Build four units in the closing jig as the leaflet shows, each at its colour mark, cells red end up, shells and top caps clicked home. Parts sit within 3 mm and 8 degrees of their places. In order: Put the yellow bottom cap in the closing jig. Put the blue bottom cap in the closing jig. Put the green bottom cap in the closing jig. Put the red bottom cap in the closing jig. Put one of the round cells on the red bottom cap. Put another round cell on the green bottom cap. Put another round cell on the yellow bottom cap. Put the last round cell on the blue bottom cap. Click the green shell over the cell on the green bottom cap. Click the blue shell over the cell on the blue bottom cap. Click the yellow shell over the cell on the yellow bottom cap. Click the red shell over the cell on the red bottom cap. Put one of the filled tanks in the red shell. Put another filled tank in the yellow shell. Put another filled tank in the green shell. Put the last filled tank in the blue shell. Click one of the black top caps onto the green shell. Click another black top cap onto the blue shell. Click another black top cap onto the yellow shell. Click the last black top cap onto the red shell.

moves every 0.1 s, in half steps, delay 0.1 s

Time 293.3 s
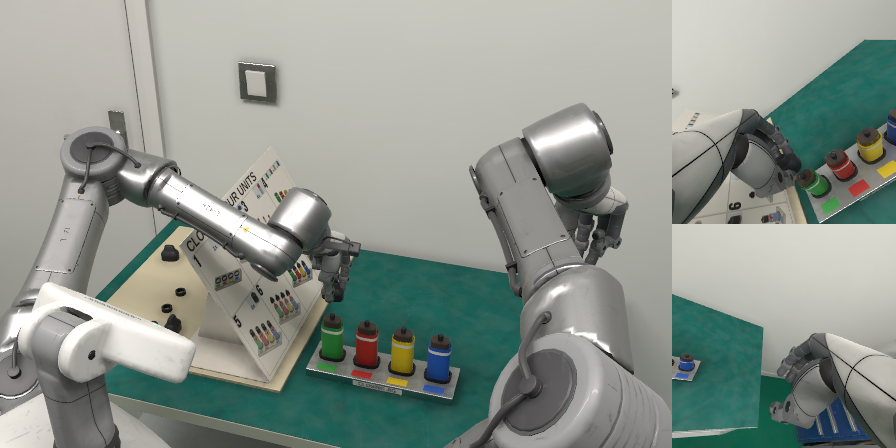C530 R576637464500600500567500574039t514523634i525578635m506578635r489543572e544603358 L498700537500600501470501405021t516467634i526430635m506430635r488453560e403638534

L497512498500498500500t501474490
Lt501474490e506498499
Lt501474490
Lt501474490
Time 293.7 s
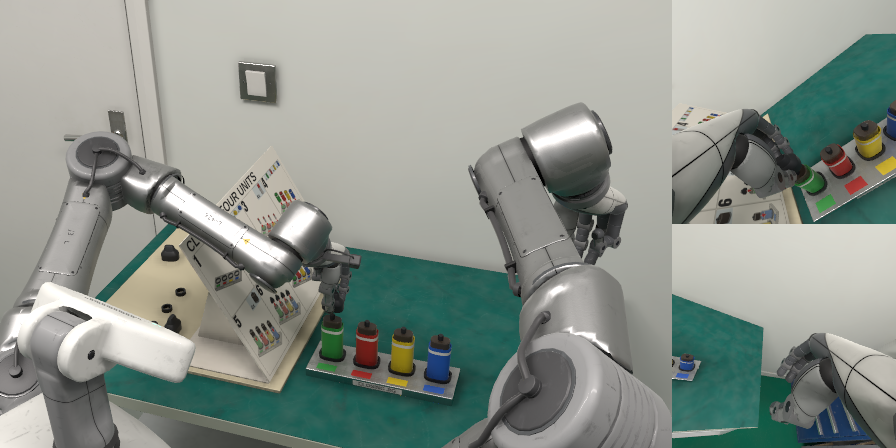C530 R576637464500600500567500574039t514523634i525578635m506578635r489543572e544603358 L498704536500600500471500404021t516467634i526430635m506430635r488453560e404640534

Lt501474490
Lt501474490
Lt500474491
Lt500474491
Lt500474490
L498500499t500474490
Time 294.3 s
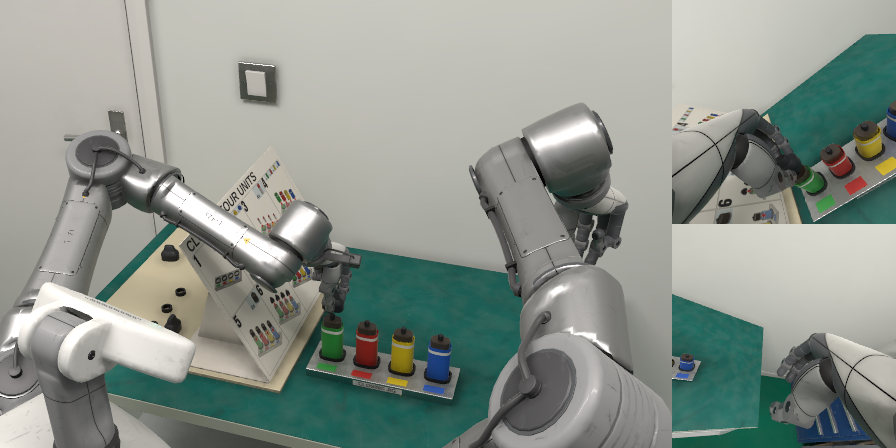C530 R576637464500600500567500574039t514523634i525578635m506578635r489543572e544603358 L498704536500600500471500404021t516467634i526430635m506430635r488453560e404640534

Lt500474490
Lt500474490
Lt500474490
Lt500474490i497515495
Lt500474491
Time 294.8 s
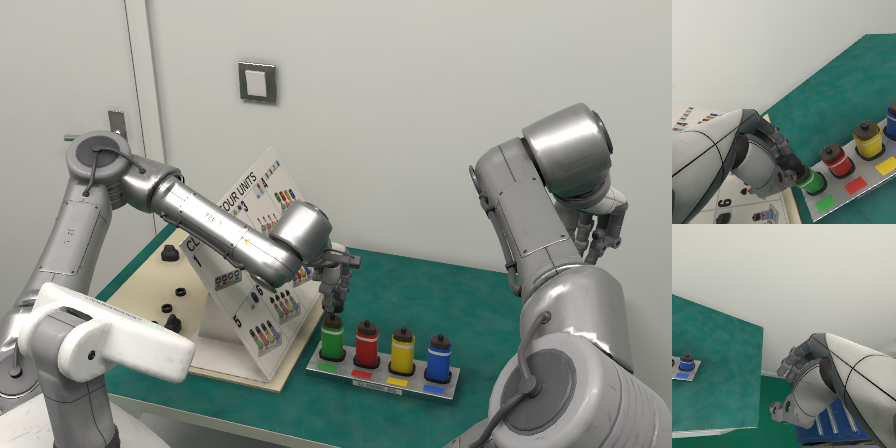C530 R576637464500600500567500574039t514523634i525578635m506578635r489543572e544603358 L498705536500600500471500404021t516467634i526430635m506430635r488453560e404640534

L497502498502502497500t500474491
L494506494503502495500t500474491m500512495
L493508493503502495500t500474490
L496508495t500474490
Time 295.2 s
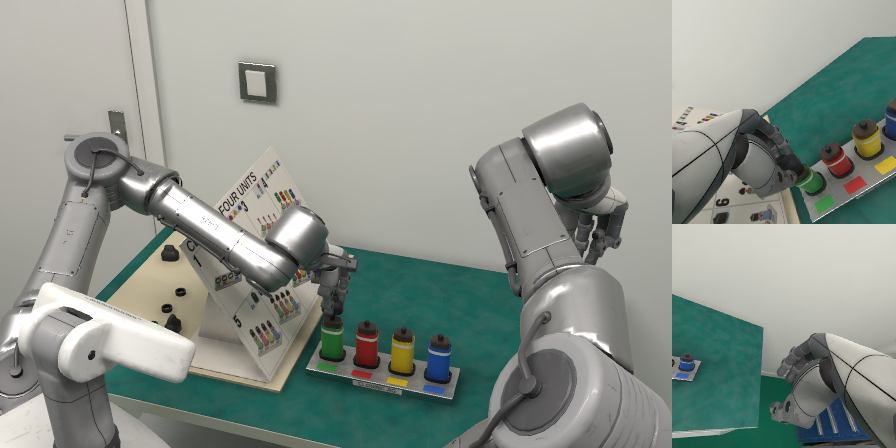C530 R576637464500600500567500574039t514523634i525578635m506578635r489543572e544603358 L497706536502600502470502405021t516467634i525430635m506430634r488453560e403641534

L499508497t500474490
L499514497t500474490
L498518499t500474490
L498520499t500474490
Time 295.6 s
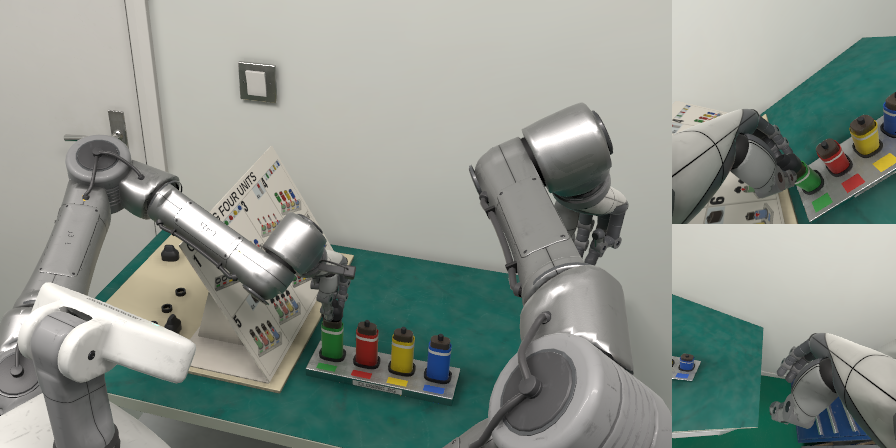C530 R576637464500600500567500574039t514523634i525578635m506578635r489543572e544603358 L497709535503600502469503405021t516467634i525430635m507430634r488453560e403642535

L498518499t499474490
L498514499t499474491
L498510499t499474491
L499512497t499474490
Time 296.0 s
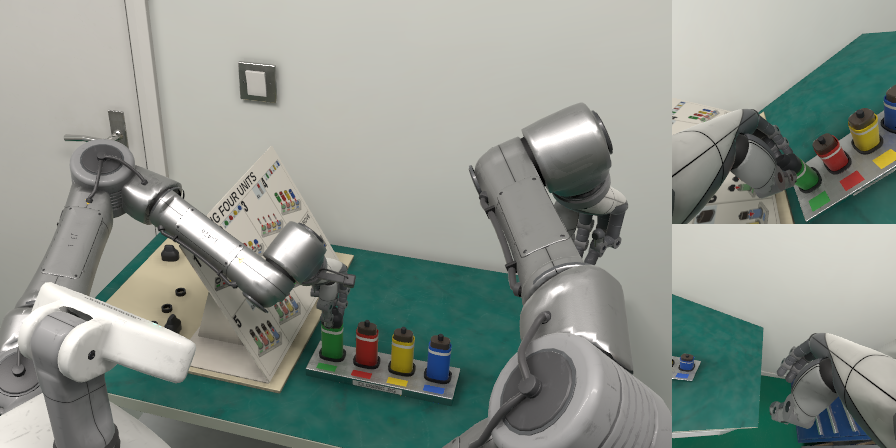C530 R576637464500600500567500574039t514523634i525578635m506578635r489543572e544603358 L497712536503600502469503405021t516467634i525430635m507430634r488453560e403644536

L499512497t499474490
L497516498t499474491
L498518499t499474491
Lt499474491
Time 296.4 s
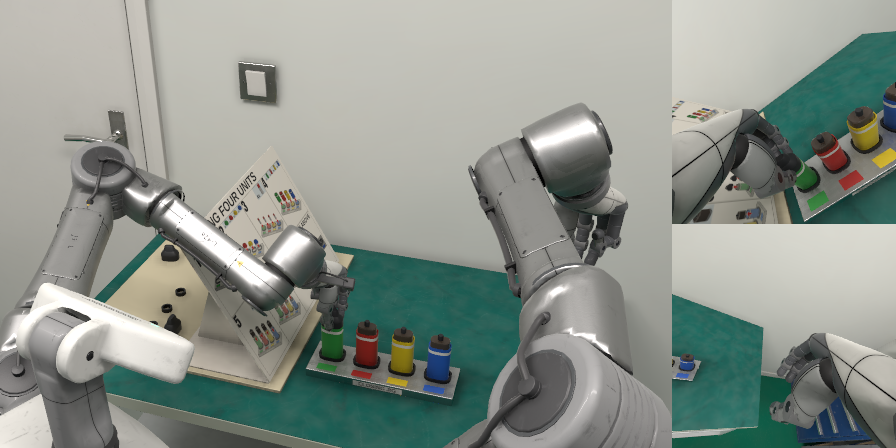C530 R576637464500600500567500574039t514523634i525578635m506578635r489543572e544603358 L497713535504600503469504405020t516467634i525430635m507430634r488453560e403646536

Lt499474491
Lt503473490
L498512499t503473490
L498506499t503473490
L498500499t503473490
L497494498t503473490e499492497
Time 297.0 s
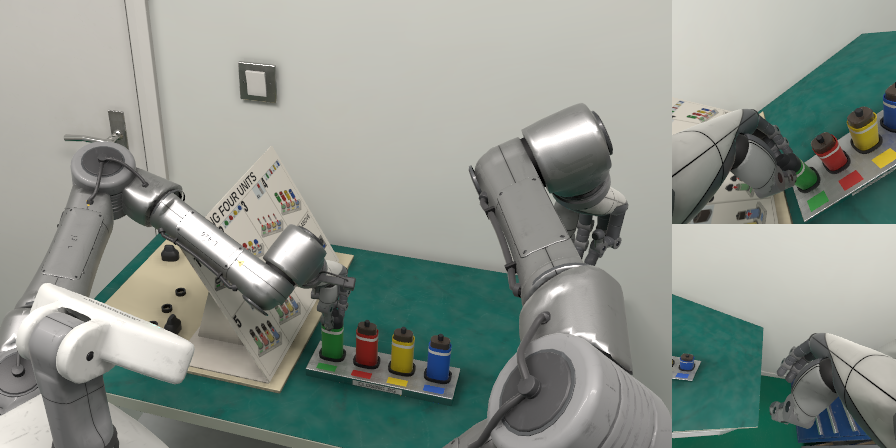C530 R576637464500600500567500574039t514523634i525578635m506578635r489543572e544603358 L498713535503600502469503405021t516467634i525430635m507430634r488453560e404646536

L497492498t503473490e501490496
Lt503473490
L498494499t503472490
Lt503472490
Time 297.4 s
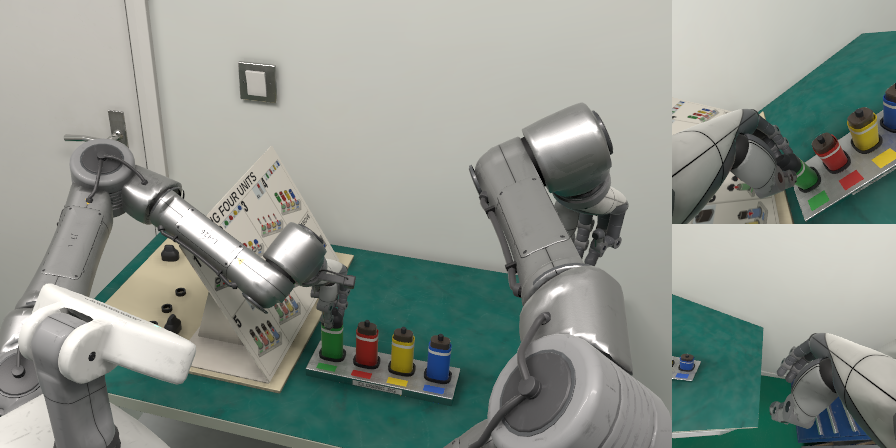C530 R576637464500600500567500574039t514523634i525578635m506578635r489543572e544603358 L497712535503600502469503405021t516467634i525431635m507430634r488453560e403644536

Lt503472490i498514496
Lt503472490
Lt503473490
L498500499t501486496i499508498m500506498
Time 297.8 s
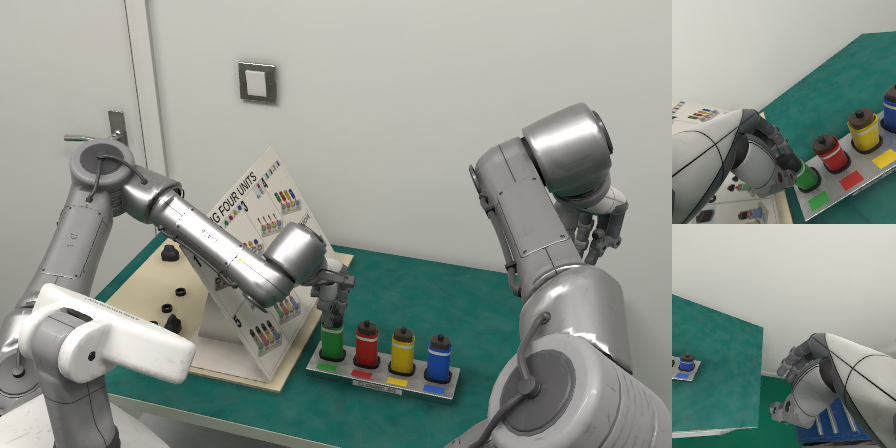C530 R576637464500600500567500574039t514523634i525578635m506578635r489543572e544603358 L497712535503600502469503405021t516467634i525430636m507430635r488453560e403644536

L498502499t500501500i500501500m500501500
L498504499i500499500m500500499
Lm500499500
Lt500500499i500499500
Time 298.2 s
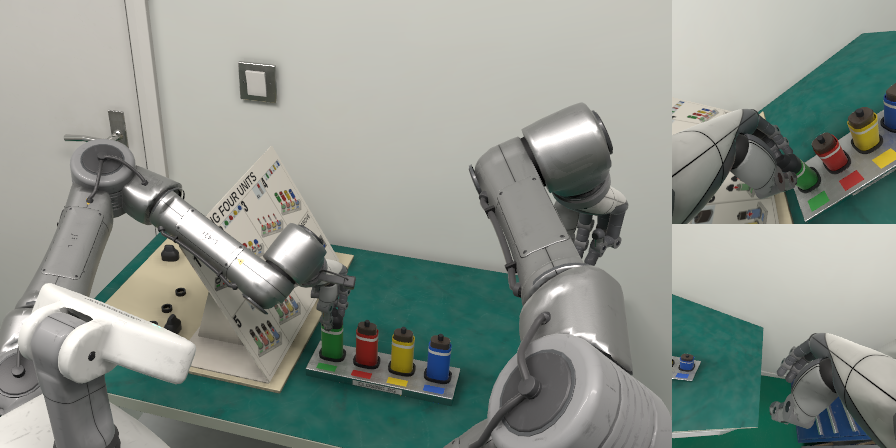C530 R576637464500600500567500574039t514523634i525578635m506578635r489543572e544603358 L497713536503600502469503405024t515469634i526429636m507429635r488453560e403644536

Li500499500m500499500
L492488502t499505500i500495500m500495500
L480466509t498510500i500492499m500490500r500502505
L465442518500498500500m500492500r500501505
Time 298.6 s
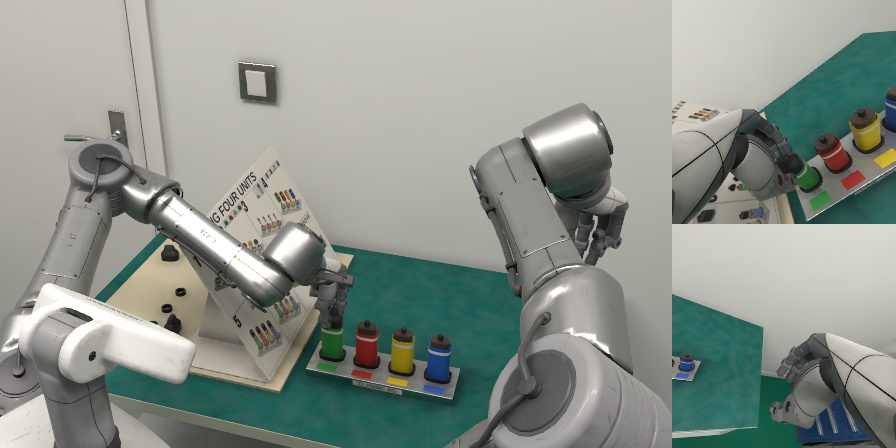C530 R576637464500600500567500574039t514523634i525578635m506578635r489543572e544603358 L496711536503600502469503405030t515472634i526425636m507425635r488453560e403644536

L453426524t499505500i500496500m500497500r500501506
L446420532500498500500r501501505
L443416537r501501505e434470481
L441416543499498502500r501502504
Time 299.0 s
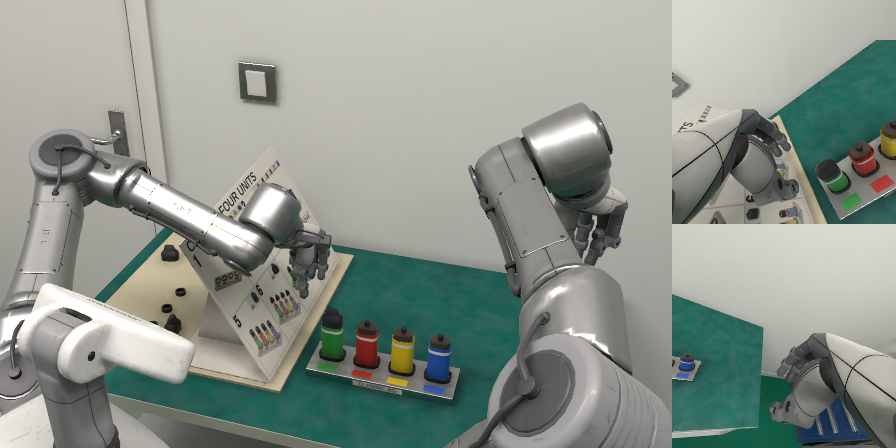C530 R576637464500600500567500574039t514523634i525578635m506578635r489543572e544603358 L486696542503600502471503404043t514479634i526420636m507420635r489455568e390639533

L440418545r500501502
L441420547499496502500
L440422549
L439424553502498501500
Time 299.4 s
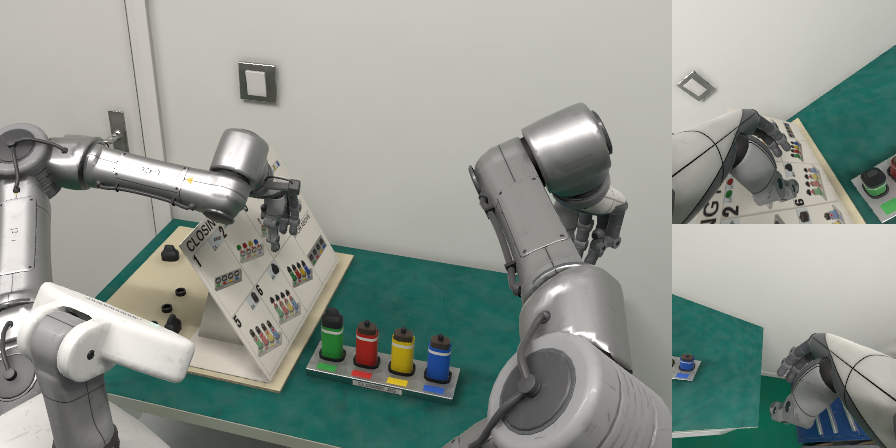C530 R576637464500600500567500574039t514523634i525578635m506578635r489543572e544603358 L473678553503600501472502404043t514479634i526420636m507420635r489457571e376635529

L437430560502498501500
L435438563501496503500e468494484
L433444566502496501500
L431456570500496500500
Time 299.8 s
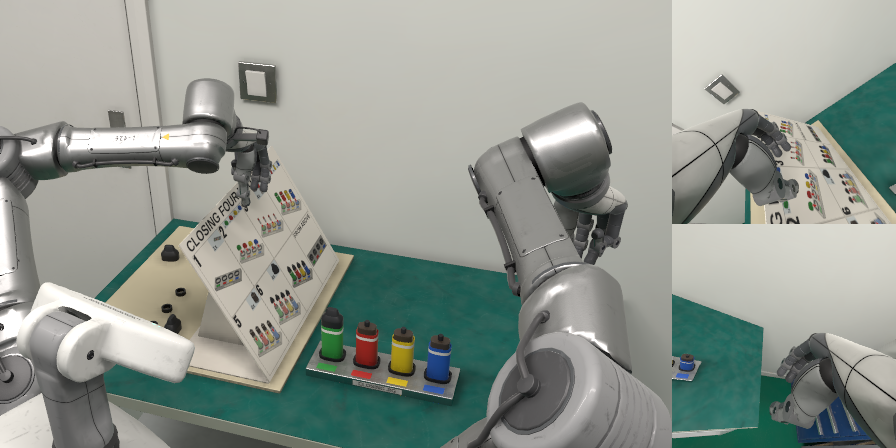C530 R576637464500600500567500574039t514523634i525578635m506578635r489543572e544603358 L459663567502600501474502403043t514479634i526420636m507420635r489457571e366634525

L426474574500494500500
L425496575502494501500
L429514573502494501500
L432534568502494501500
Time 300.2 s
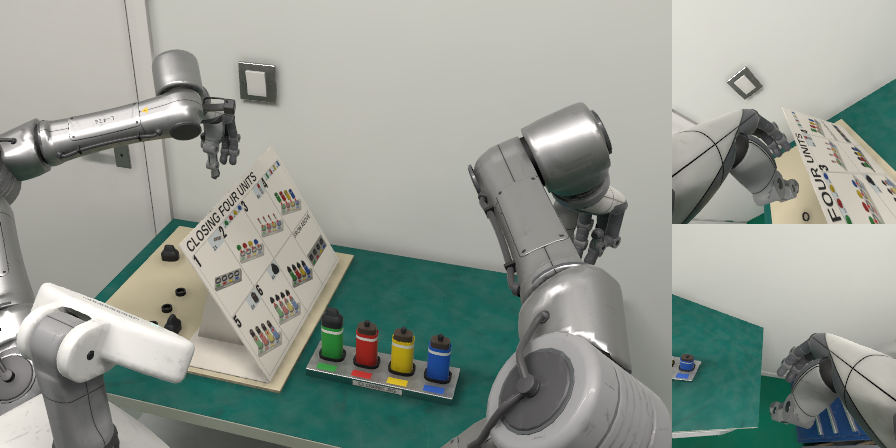C530 R576637464500600500567500574039t514523634i525578635m506578635r489543572e544603358 L443660583502600501478501403043t514479634i526420636m507420635r489457571e359637523

L435550563502494501500e474520495
L439564558502494501500
L442570553502494501500
L446576551500494500500
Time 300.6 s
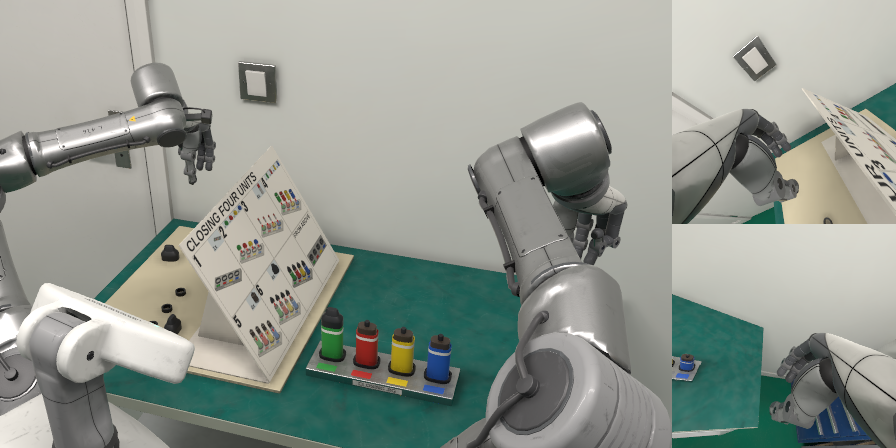C530 R576637464500600500567500574039t514523634i525578635m506578635r489543572e544603358 L429672598501600501482501402043t514479634i526420636m507420635r489457571e353641522

L450582548500494500500
L451584547502494501500
L453586543502494501500
L455586540503494499500
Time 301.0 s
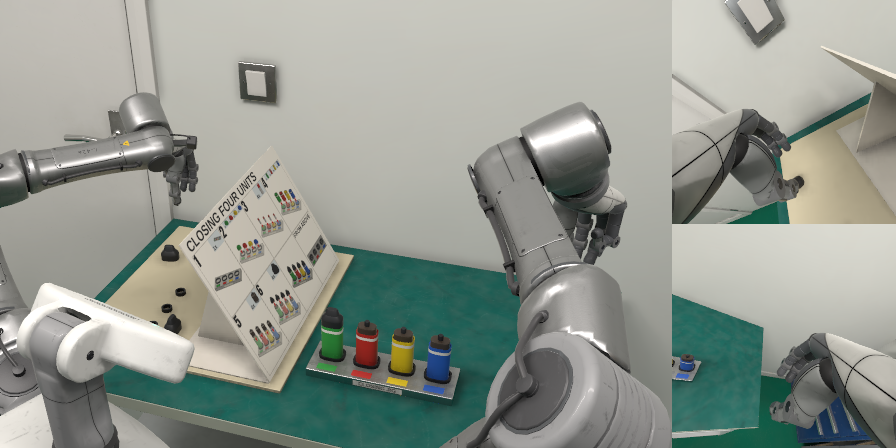C530 R576637464500600500567500574039t514523634i525578635m506578635r489543572e544603358 L418690609500600500486500401043t514479634i526420636m507420635r489457571e349647522

L456588538501494498500e500516507
L457588537500494500500
L463584535
L470574528503498499500
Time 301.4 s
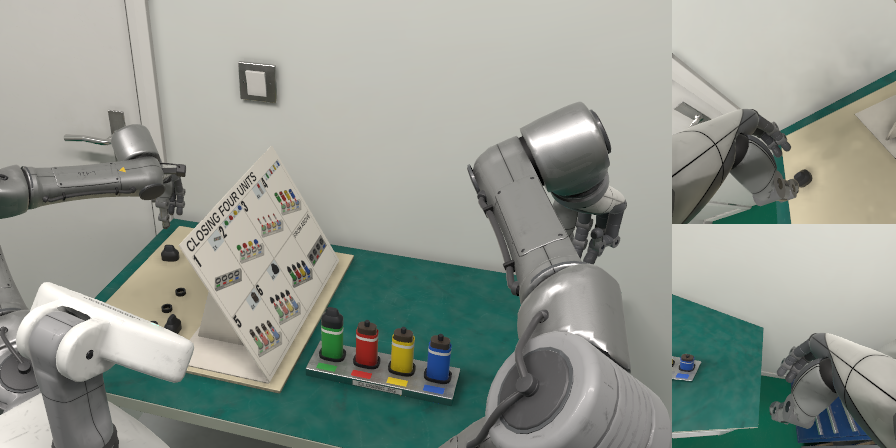C530 R576637464500600500567500574039t514523634i525578635m506578635r489543572e544603358 L408710618500600499490499400043t514479634i526420636m507420635r489457571e348651524

L480554516503498499500
L491532506
L497514501
hold
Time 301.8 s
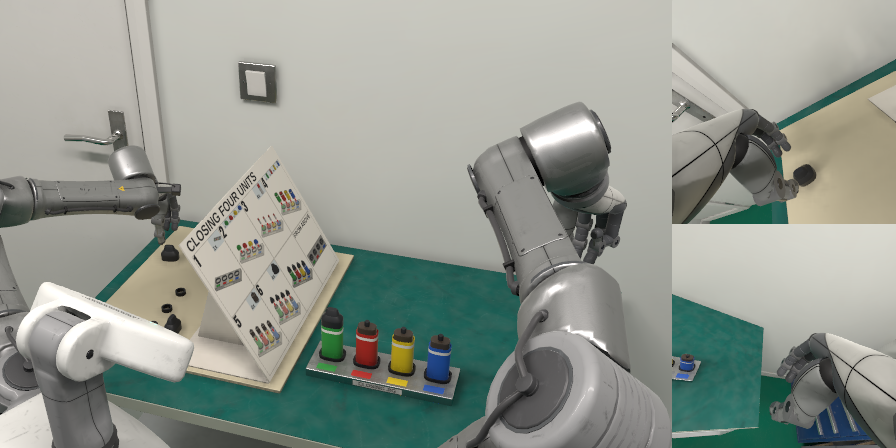C530 R576637464500600500567500574039t514523634i525578635m506578635r489543572e544603358 L404721622500600500491500400043t514479634i526420636m507420635r489457571e349654525

hold
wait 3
L502496497
hold
L502496497
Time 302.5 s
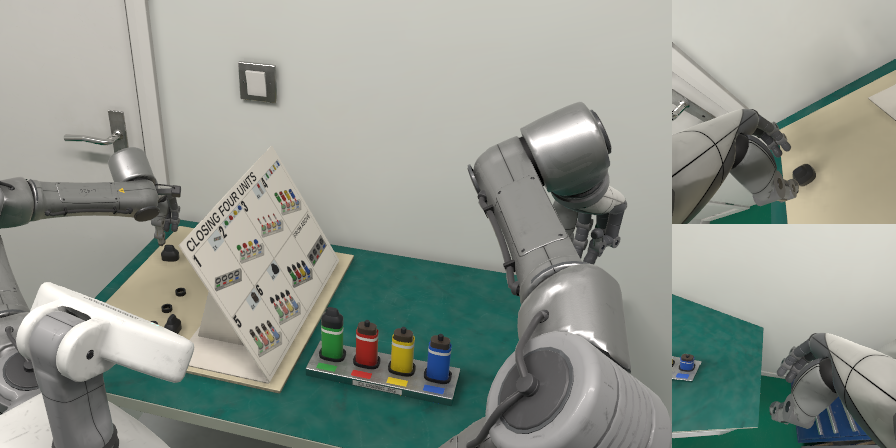C530 R576637464500600500567500574039t514523634i525578635m506578635r489543572e544603358 L404721622500600500491500400043t514479634i526420636m507420635r489457571e349655525

hold
hold
L501518496
L502538494500498500500
L502542494
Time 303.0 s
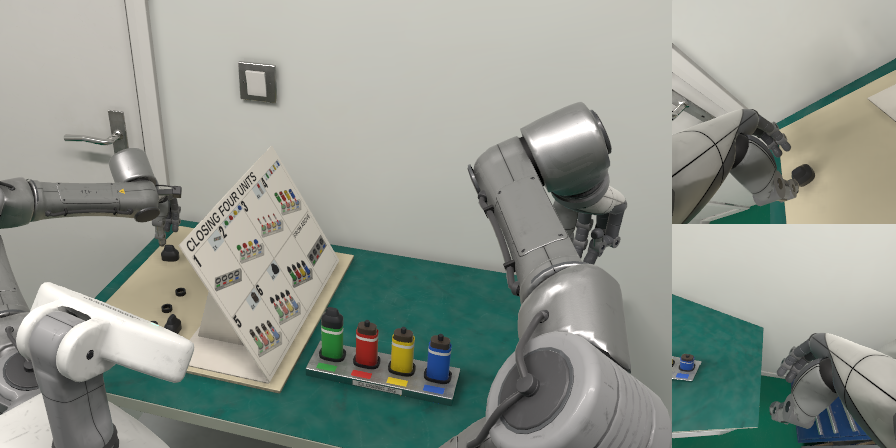C530 R576637464500600500567500574039t514523634i525578635m506578635r489543572e544603358 L405723622500600500491500400043t514479634i526420636m507420635r489457571e349655526

L501536496
L501528496
L501520496
L501510496
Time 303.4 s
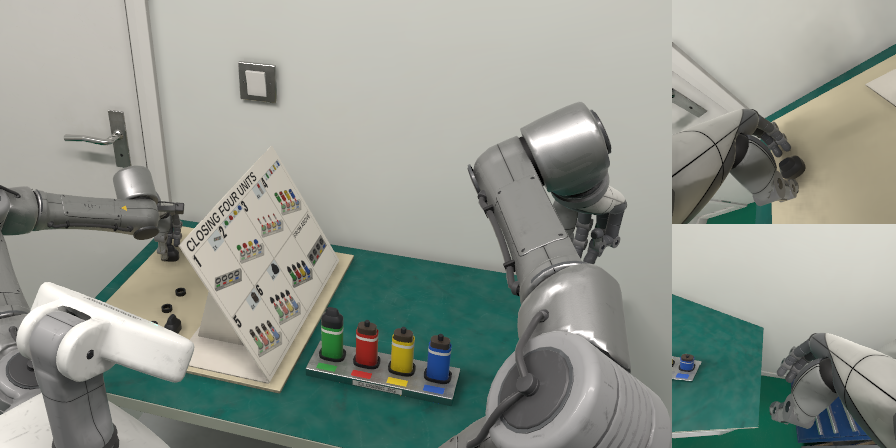C530 R576637465500600500567500574039t514523634i525578635m506578635r489543572e544603358 L405731622500600500492500400043t514479634i526420636m507420635r489457571e350658527

hold
hold
hold
L501498498500498500500t500497501i500504500m500503501
L501500498t501496501i500506500m500504501
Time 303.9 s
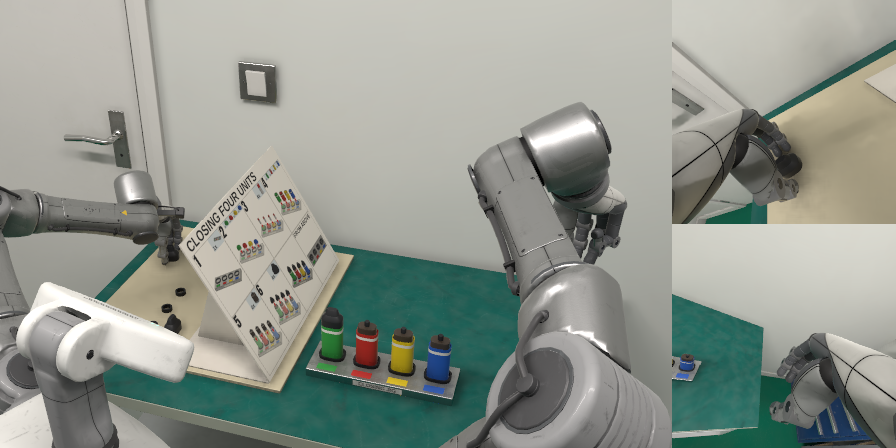C530 R576637464500600500567500574039t514523634i525578635m506578635r489543572e544603358 L405733622500600500492500400043t514479634i526420636m507420635r489457571e350658527

Lt501495500m500505500
L499498497t501494500i500506500m500506500
Lt501495500i500506500m500506500
Lt501496500i500506500m500505500
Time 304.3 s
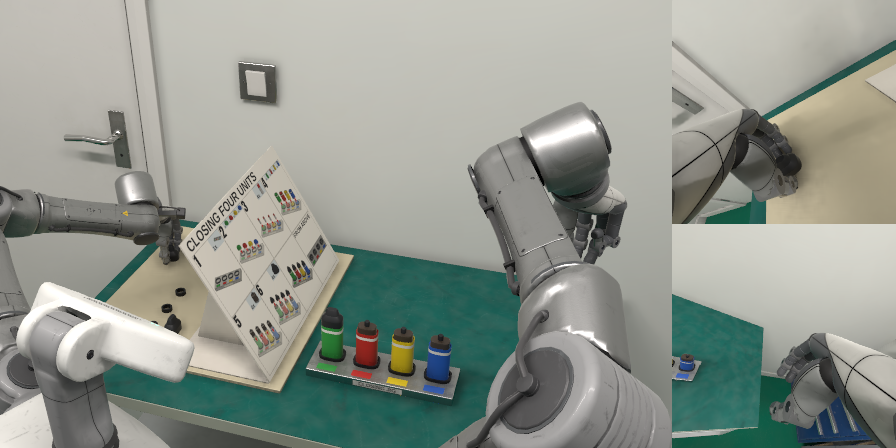C530 R576637464500600500567500574039t514523634i525578635m506578635r489543572e544603358 L405734622500600500493500400032t515474634i526426636m507426635r489457571e350658527

Lt501495500i500506500m500506500
Lt500499500i500501500m500506500
Lt500495499i499503499m500503499
Lt502484495i498508497m500506496r500500498
